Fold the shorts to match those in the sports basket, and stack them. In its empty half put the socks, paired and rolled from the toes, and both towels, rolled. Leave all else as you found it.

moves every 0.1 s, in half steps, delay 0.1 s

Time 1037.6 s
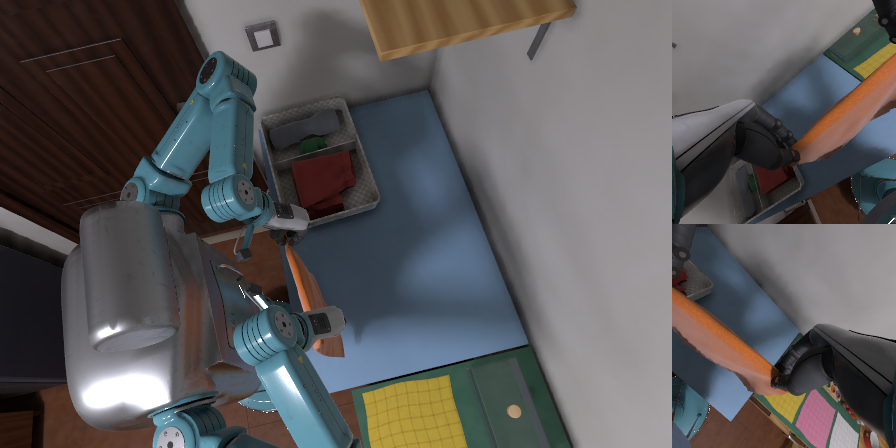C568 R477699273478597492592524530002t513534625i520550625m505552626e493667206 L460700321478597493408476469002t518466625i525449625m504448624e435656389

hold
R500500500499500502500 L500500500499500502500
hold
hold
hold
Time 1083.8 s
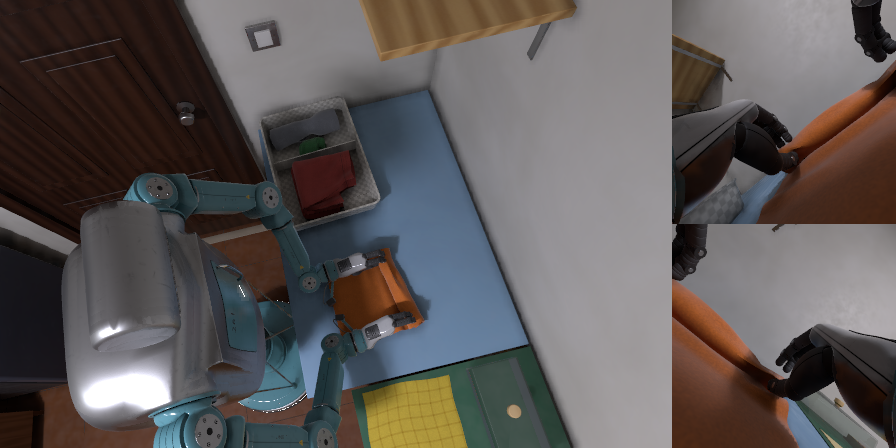C568 R529801293577559526556419518022t515528624i521566625m504565625e469752217 L512801337576559526444581481011t516463622i521438624m504436624e431747367

L496500499t500502501
Lt500503501i500498501
L500500500
Lt499502501
Rt500498500i500502500m500502500
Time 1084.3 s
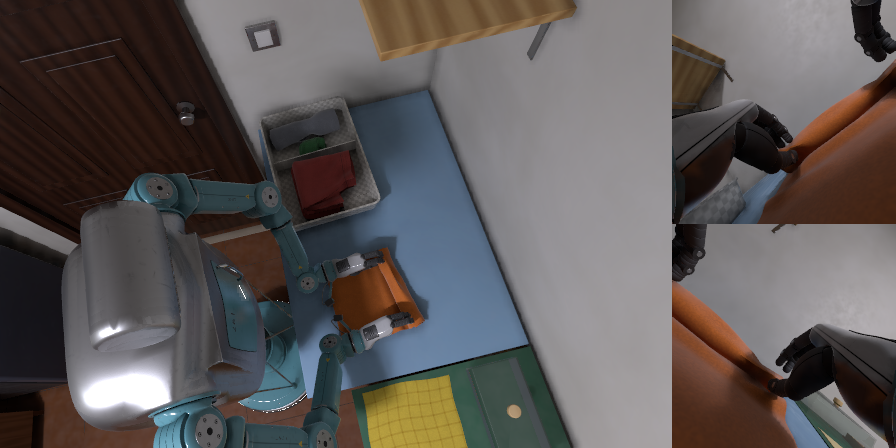C568 R528801293577559526556419518022t515528624i521566625m504565625e469752217 L511801337576559526444581482014t516465623i521436625m504436625e431747367

R498494499498500506500t500492500i500507500m500508500 L498492499498500506500t500504500i500498500m500499500
R494484500496500511500t500491500i500508500m500509500 L495482496496500511500t500509500i500494500m500494500
R491474501494500519500 L493472496494500519500t500513500i500491500m500491500e509474537
R491468501491500527500t500497500i500503500 L493466496490500526500t500512500i500492500m500491500e511466544
R495468503490500530500 L499468497488500530500
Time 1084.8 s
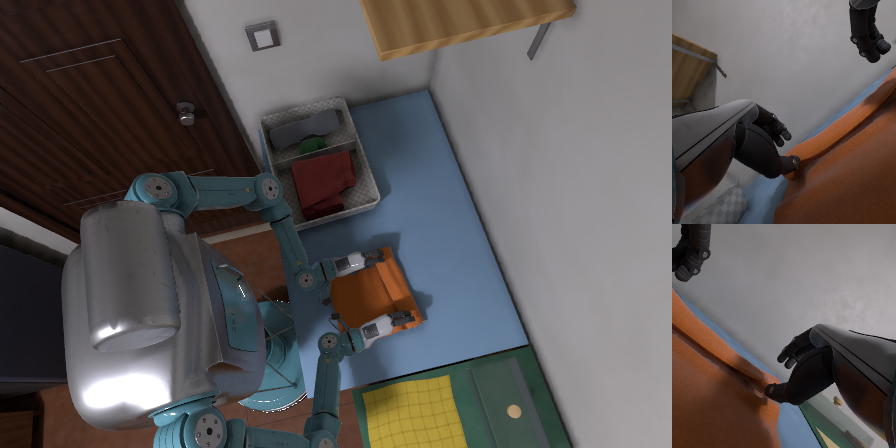C568 R526797293568569522566428522039t515519624i521574625m504574625e471749211 L509797336568569523434572478035t515477624i521428625m504428625e432742374

R503474503490500530500 L504476499490502530500t500503500
R507480504490500530500e528472490 L508480502490502530500
R511482506490500530500 L511482504490500530500
R511486506490500530500 L513484504490500530500
R513488506490500530500 L513488504490500530500e519466514
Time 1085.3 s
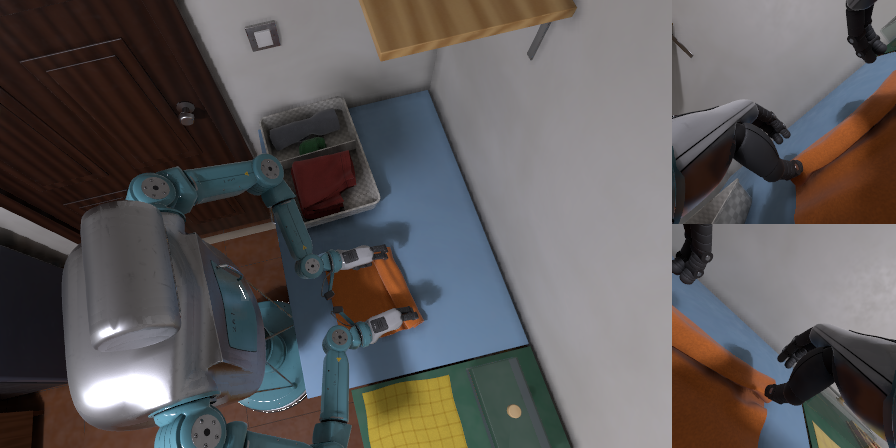C568 R527793294549586516582449527040t515519624i521574625m504575625e476743209 L510792336549586516419551473040t515481624i521426625m504425625e434736381

R513490506490500532500 L515492505490500530500
R513494506490500532500 L517494505490500530500
R515498505490500530500 L515498505490500532500
R515498505490500530500 L515498507490500532500
R515498507490500530500e528470524 L515498505490500530500
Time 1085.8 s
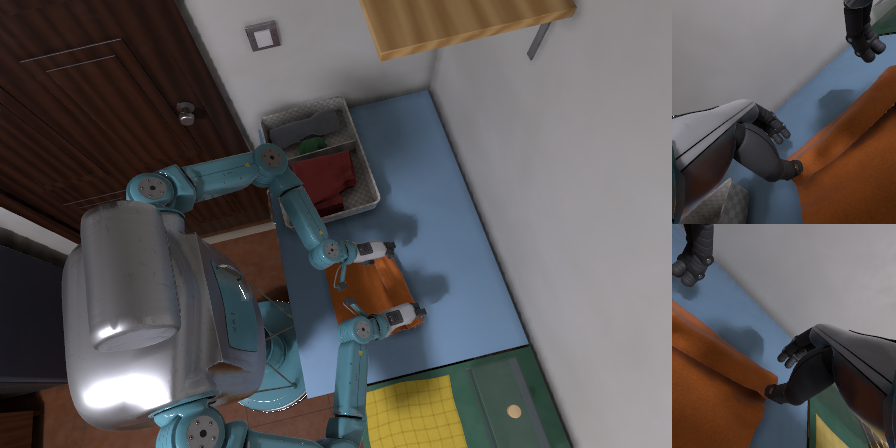C568 R530791295523597507592476530040t515519624i521574625m504575625e483737212 L513791337522597508408524469040t515480624i521426625m504425625e438728383

R517500507490500532500 L517498505490500530500
R517500505490500532500 L519500506490500530500
R517500505490500530500 L519502506490500530500e526474485
R518502508490500530500 L519502506490500530500
R520502509490500530500 L520502504490500530500
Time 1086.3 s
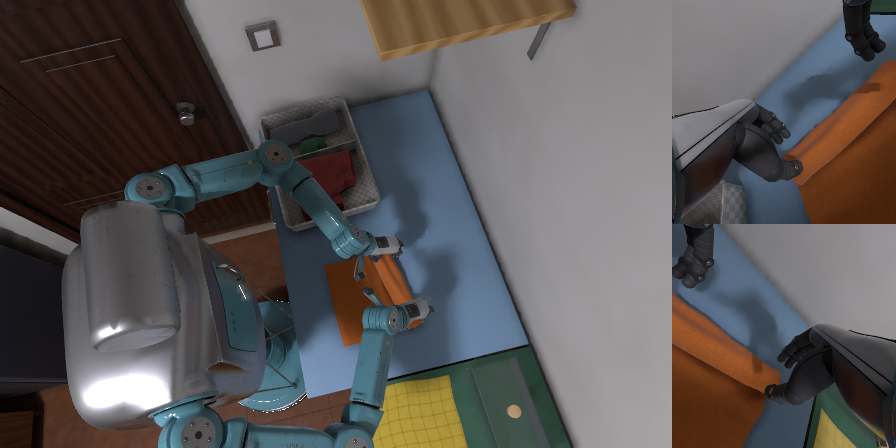C568 R533792296492600497595509531040t515519624i521574625m504575625e490729221 L517792339492600498405492468040t515480624i521426625m504425625e445721380

R517502507491500527500 L517502505490500526500
R511502504494500519500 L513502504491500520500
R506500502497500510500 L508500502
R502500501499500504500
L500500500500500500500
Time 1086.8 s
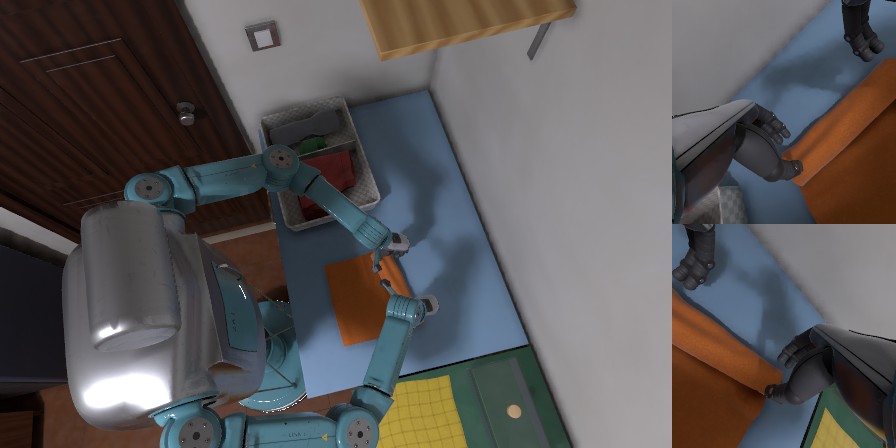C568 R535792297477597492592524531040t515519624i521574625m504575625e492727228 L520792340478597492408476469040t515480624i521426625m504425625e449720375

R500500500 L500500500
hold
R502504501t500498500i500502500m500502500 L501502498499500502500t500502500i500498500m500498500
R507510504498500506500 L502510501498500506500
R510518507499500510500 L504520501497500510500
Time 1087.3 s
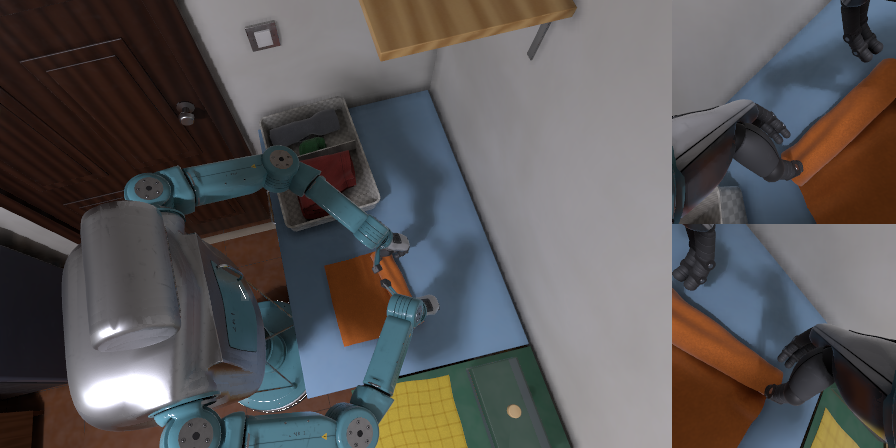C568 R536793297476597491592526531042t515518624i521575625m504576625e492727230 L520793339476597492408474470042t515482624i521425625m504424625e449720374

R514528509498500514500 L505530504496500513500
R511536506496500513500 L505538504496500513500
R507538504 L501542503
R502538501 L500538500499500502500
R501532498 L500530500
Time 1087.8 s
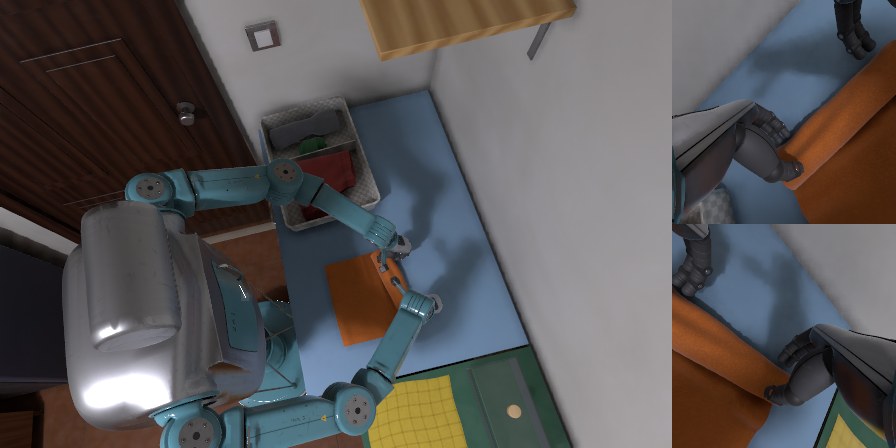C568 R538802299467594489589534530044t515517624i521576625m504576625e490728240 L520802340468594489411466470044t515482624i521424625m504423625e451724367

R500522500 L500520500
R500510500 L500510500
hold
L500500500
hold
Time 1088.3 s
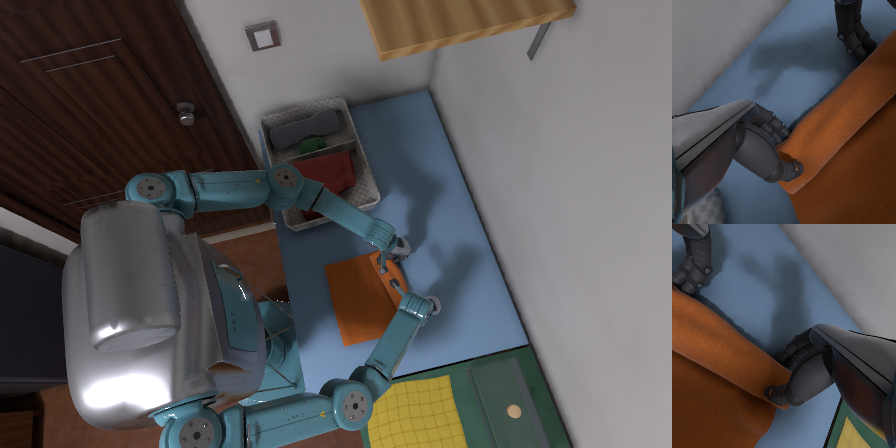C568 R538804299468594489589534530044t515517624i521576625m504576625e489729241 L520804340468594489411466470044t515482624i521424625m504423625e451725365

hold
L500502500
R500502500
R500504500 L498504499
R498504499 L498504499
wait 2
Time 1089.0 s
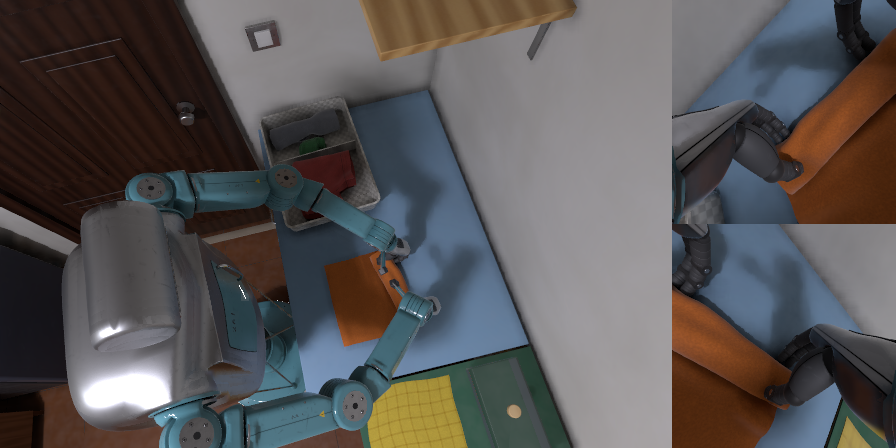C568 R538805299468594489589534530044t515517624i521576625m504576625e489730241 L520805340468594489411466470043t515482624i521424625m504423625e450725365

hold
Rt500505500i500496500m500496500 Lt500496500i500504500m500504500
R498500499t500506500i500495500m500495500 L496502499t500495500
R496500499 L494504498i500504500m500504500
R496500499t500505500i500496500m500495500 L494504498t500496500i500504500m500504500
R496502499t500504500i500496500m500495500 L494504498t500497500i500504500m500504500
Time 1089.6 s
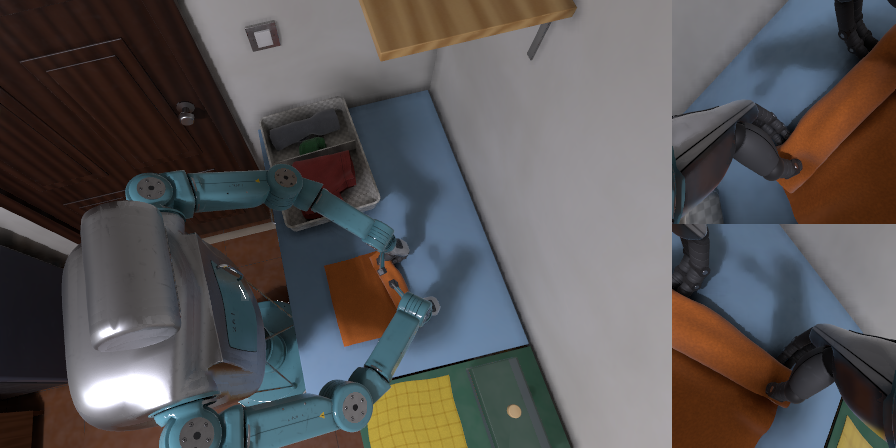C568 R537805298468594489589534530034t515523625i521571625m504572625e489730240 L519806340468594489411466470035t515478624i521428625m504427625e450726365

R494504498t500504500i500496500m500495500 L494504498t500497500i500504500m500504500
R494504500t500505500i500496500m500495500 L494504498t500497500i500504500m500504500
R494504500t500505500i500496500m500495500 L494504498t500497500i500504500m500504500
R494502498t500505500i500496500m500495500 L494504498t500496500i500504500m500504500
R494502498t500505500i500495500m500495500 Li500504500m500504500
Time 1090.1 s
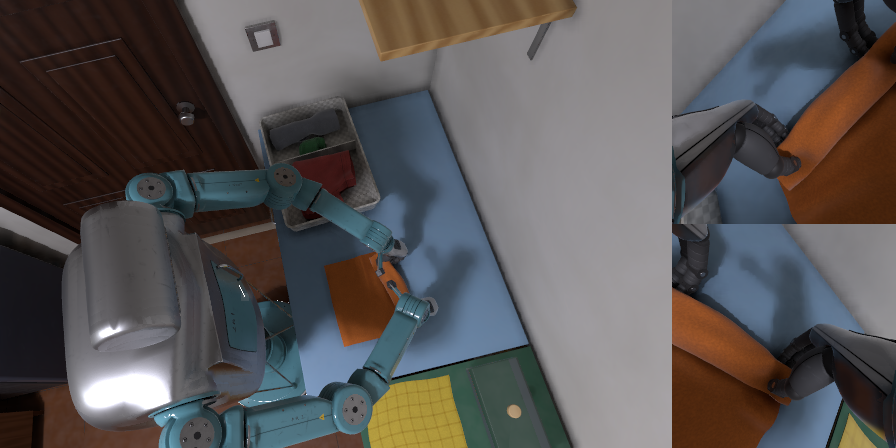C568 R536806298468594489589534530021t515529625i521565625m504564625e489730238 L518806339468594489411466470025t515474624i521434625m504434625e449726366

R496502499t500506500i500495500m500495500 L496502499t500496500i500504500m500504500
R496502499t500506500i500495500m500495500 L494502498t500496500i500505500m500504500
R497502497t500508499i500494500m500494500 L494502498t500496500i500505500m500505500
R495502496t501504499i500493500m500494500 L496502501t500495500i500505500m500505500
Ri500492499m500493499 L496502501t500495500i500506500m500505500
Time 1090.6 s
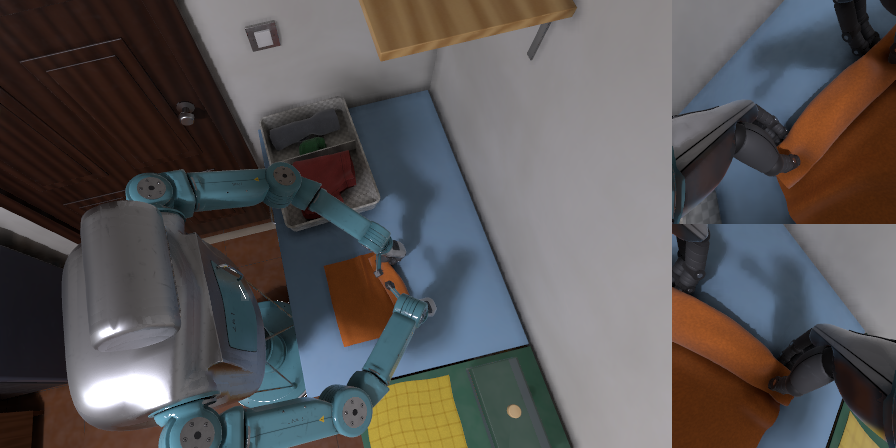C568 R535806298468594489589534530015t514531626i521562626m504559627e489731238 L517806339468594489411466470018t515471625i521439626m504438625e449726367

R496502499i500491499m500492499 L494502498t500494500i500507500m500506500
R496502499i500490499m500492499 L494504498t500499499i500508499m500506499
R496502499m500492499 Li500509499m500507499
Ri499492498m500492498 L498502499i500509498m500507499
Rt501516496i498490496m501494496 Li500509498m500507499
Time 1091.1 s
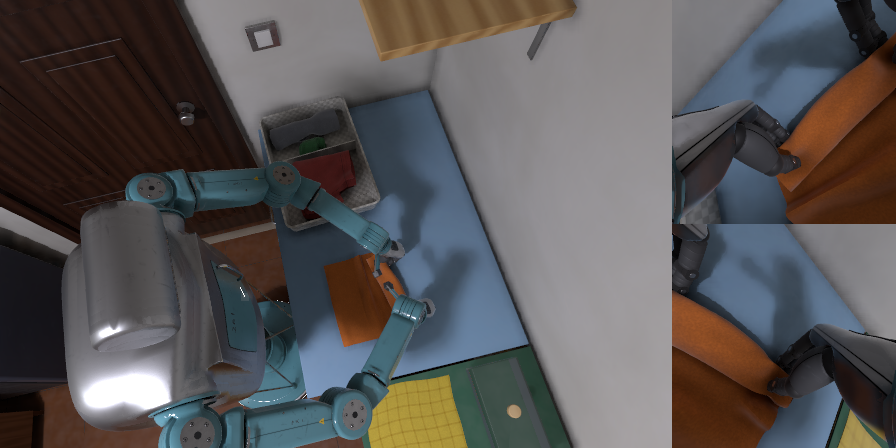C568 R534806297468594489589534530011t515527626i522554627m503552627e489731236 L516807339468594489411466470014t515474625i522445627m504444626e449727368

Rt502527492i498484494m501492495 L500502500m500507499
Rt504536487i498480491m501490494 Li499503499m500507499
R500502500 Lt501491498i499505498m500503498
L500502500t502480496i498511496m501505497
Ri499482491m503489494 Lt503470491i498516493m501508495
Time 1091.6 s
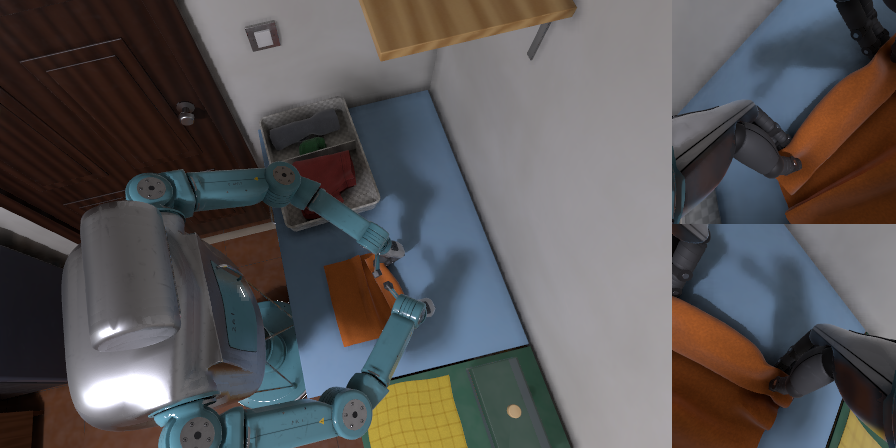C568 R534806297468594489589534530006t513530626i520550626m502550626e489731236 L516807338468594489411466470011t515476625i521451625m504449626e449727368

Rt505534487i499481491 Lt503467489i498517492m501510495
hold
L499504502i498516492m501509495
Lt503468489i498517492
R501504498501500498500 L501502503503500499500
R503502499502500492500 L503500503504500493500m500510495
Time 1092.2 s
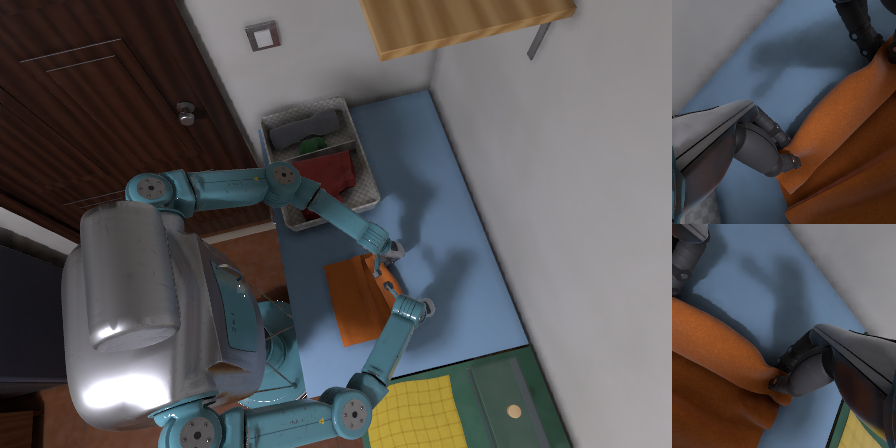C568 R534806297468594489589534530005t514530626i522550625m507551626e489731237 L516806338468594489411466470006t515473625i521453625m505450625e449727368

R504498499505500485500 L503496505507500485500
R506494500508500475500 L504492508508498475500
R508494501510500468500 L506490508510498468500t503467489
R509492499511500466500 L506490506511500466500
R509492499511500466500 L505488504511500466500
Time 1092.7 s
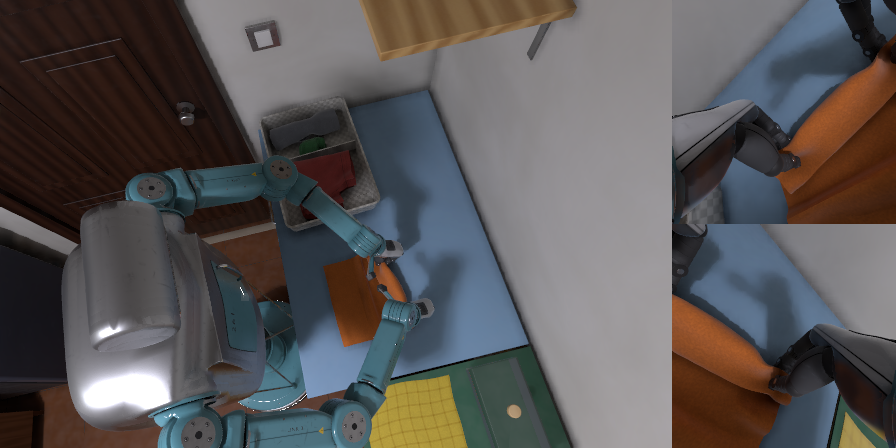C568 R536804298487599496594514531005t514531625i522550626m507551626e487734228 L518805339486599496406485468006t515472625i521453625m506450626e445728375

R508494501511500466500m498488494 L505490504511500466500m499511494
R506494500511500466500 L504490506512500464500e482512515
R509494499511500466500 L505490504512500464500m501512494
R509494499512500464500e483520482 L505492504511500466500t503468488
R509496499510500463500 L505494504510500468500
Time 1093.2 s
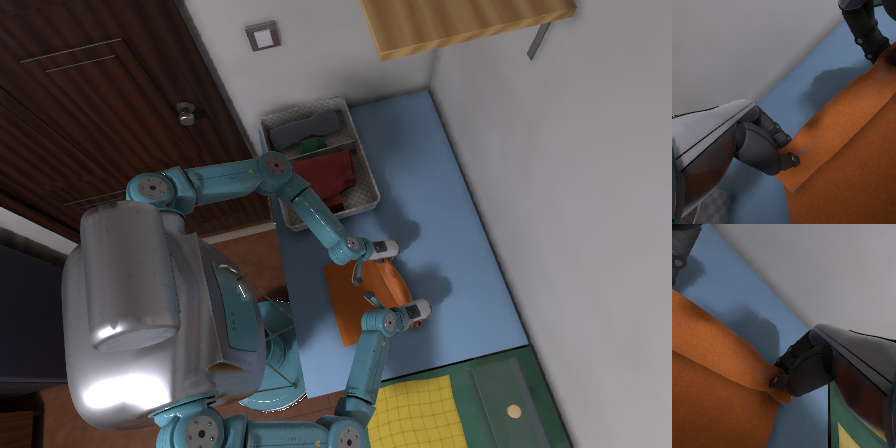C568 R538802299516599506594483531004t514532625i522551626m505551627e483739221 L520802341517598506407518468005t515471625i521452625m502450626e440731378

R507496498510500463500 L503494503511500466500
R505496497511500466500 L501496503513500466500
R505496497511500466500 L499496502513500466500
R505496497512500464500 L501496504511500466500e489520488
R503498499512502464500 L501496504511500466500
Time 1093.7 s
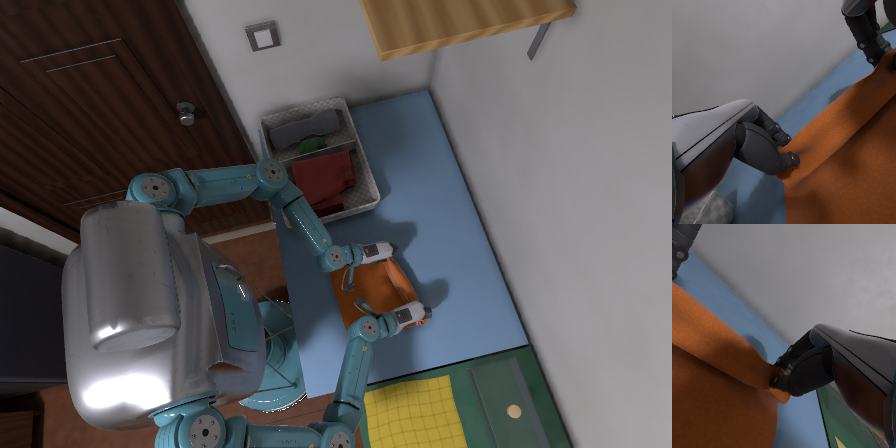C568 R540801299545588515583453528004t514533625i522551626m505552627e477746219 L522800341545588516417548472005t515470625i521451625m503450627e436738376

R503498497512502464500 L499498502511498466500
R504500495512500464500e482518511 L499498502511498466500
R501500496512500464500 L499500504513500466500
R501500496510500468500 L499500504512500468500
R501500498507500473500 L497500503509498473500
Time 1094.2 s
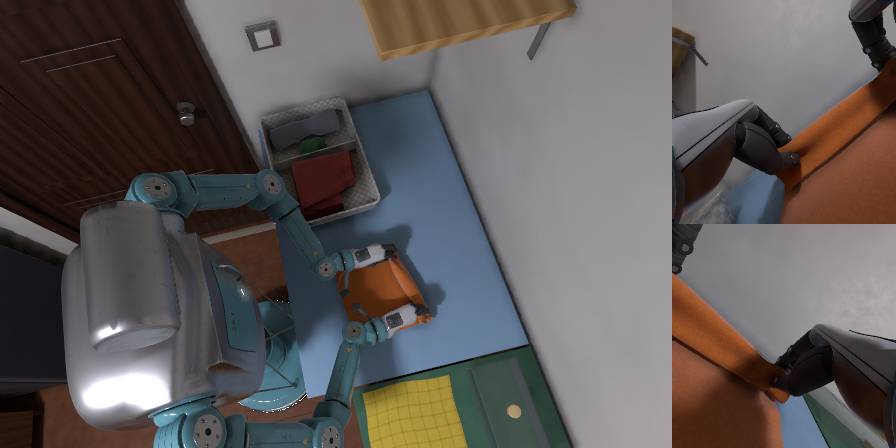C568 R541800299569568524565427521003t514533625i522552626m505552627e471751222 L523798341569568523435573478004t515469625i521451625m503449627e433744370

R501500496504500480500 L497498503506498481500
R501500496504502489500
L501502504503500497500
L501502504
hold
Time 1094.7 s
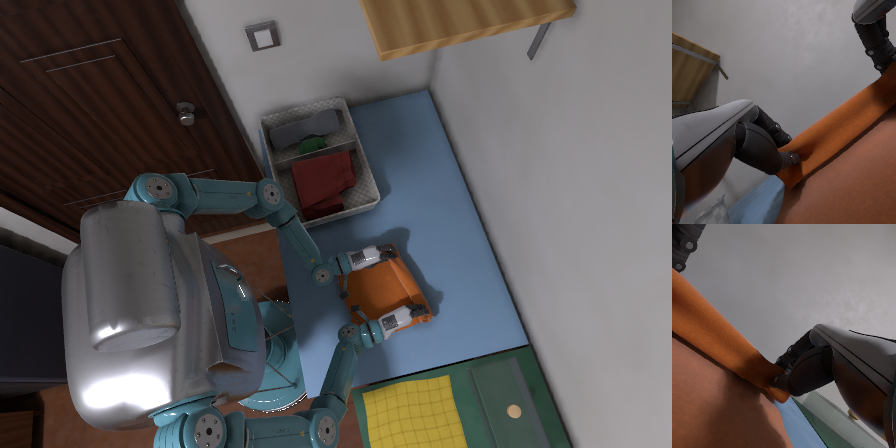C568 R541799300576559526556419518003t515534625i522552626m505552627e470752225 L523798342577559526444581481004t515469625i521451625m503449627e433746367

hold
R501502496499500497500 L497504503501498498500
R496504494499500496500 L493506502501498496500
R490508491501500492500 L487510500504500495500
R485508489501500490500 L484512499504500495500
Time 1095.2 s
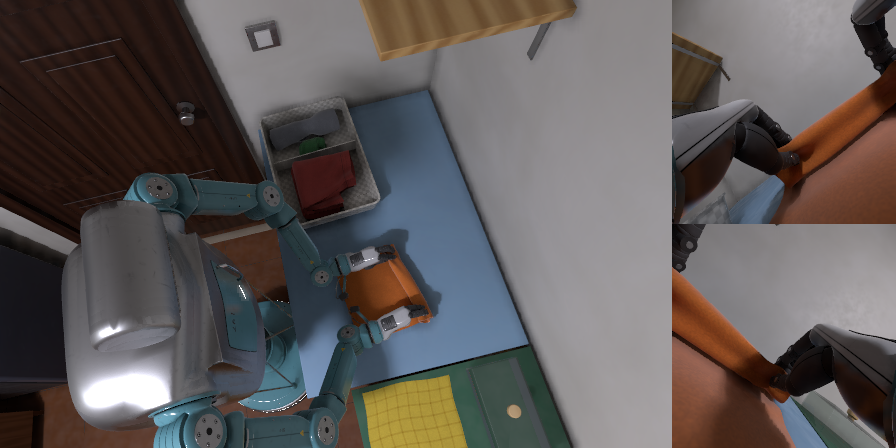C568 R540800299577558526555418518003t515534625i522552626m505552627e469752225 L522798341578557526446582481004t515469625i521451625m503449627e432746366

R482506490 L480510498
R480504489501502498500 L477508499
R478502489 L477504499
R478502489499502502500 L478504497501498503500e496500507
R481504488 L478506497e498500508
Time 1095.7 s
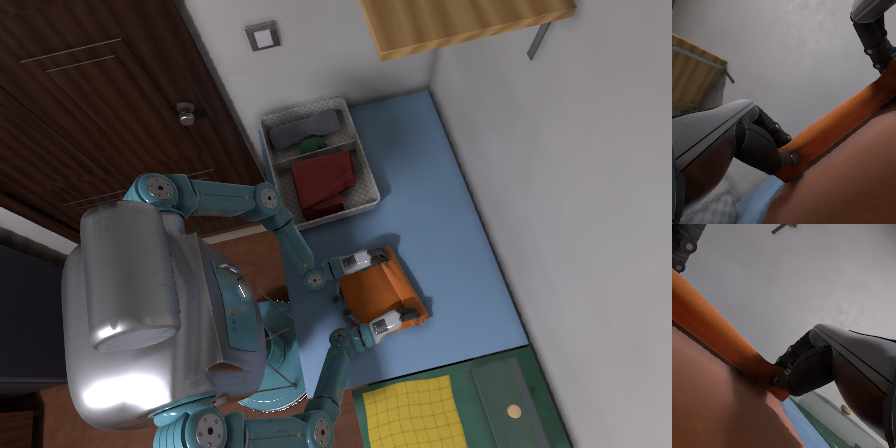C568 R535801297579555527552417518003t515534625i522552626m505552627e467754223 L516800339579556526447583482004t515469625i521451625m503449627e430748366

R481504488497500501500 L478506497499498504500e496502507
R480504489497500503500 L478506497499498504500
R482504490 L478508497501498504500
R484504491499502502500 L480508498501498504500
R488504492499500502500 L485506501
